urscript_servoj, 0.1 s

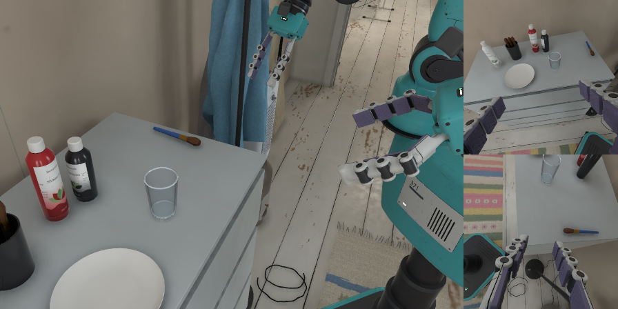R joints 50 -2 132 34 81 98, 381 -374 1207, 52 24 -82, 48 -87 5, 44. L joints 12 -11 116 50 64 113, 501 94 1337, 57 -58 -58, -69 -72 4, 116. Torso joints 336. Camera 809 409 1618, -33 -73 -60, -92 38 5
servoj([0.8700, -0.0393, 2.3031, 0.5937, 1.4163, 1.7043]) # right
rq_move(158) # right
servoj([0.2179, -0.1870, 2.0323, 0.8740, 1.1221, 1.9656]) # left
rq_move(0) # left
set_torso([0.336])

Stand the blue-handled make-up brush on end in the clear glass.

servoj([0.7769, -0.0217, 2.3064, 0.4857, 1.3532, 1.5804]) # right
